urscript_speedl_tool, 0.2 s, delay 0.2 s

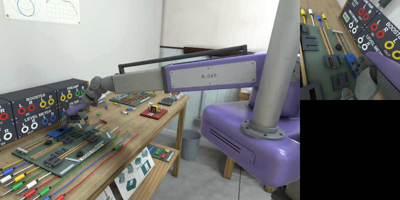R -319 424 800, 0 100 1, -98 0 -18, 27, tips 16 15 107, 16 78 107, 6 36 87, -9 31 79, -18 32 70. Base. Camera 466, 2 32 95, 100 -5 0

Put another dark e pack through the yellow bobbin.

speedl(in_tool([0.006, -0.002, 0.000, 0.02, -0.01, -1.03]), a=5)
rq_move(191)
set_thumb([0.000, 0.000, 0.000])
set_index([-0.001, 0.004, -0.004])
set_middle([-0.005, 0.002, 0.004])
set_ring([0.000, 0.000, 0.000])
set_little([0.000, 0.000, 0.000])
set_base([0.000, 0.000, 0.00])
